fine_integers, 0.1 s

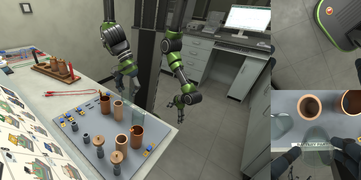R 466 81 983, 1 1 -100, -27 -96 -1, 48, tips 0 -33 145, 12 32 147, -12 33 147. L 166 316 674, -11 -10 -99, -69 -71 15, 126, tips 0 75 145, 12 -74 147, -12 -74 147. Base. Camera 942 280 1337, -79 -27 -56, -36 93 6
46638,8107,98256,-31053,4280,-136,4807,0,-3268,14543,1151,3202,14690,-1151,3297,14664,16627,31564,67352,27821,-11400,-992,12610,0,7518,14543,1151,-7408,14653,-1151,-7408,14653,0,0,0

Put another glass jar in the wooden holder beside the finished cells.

45449,3046,102476,-30709,5480,-461,3341,0,-1951,14283,1152,2156,14491,-1151,2110,14465,16623,31561,67351,27827,-11401,-994,12610,0,7519,14542,1151,-7410,14652,-1152,-7410,14652,-3,-14,-1
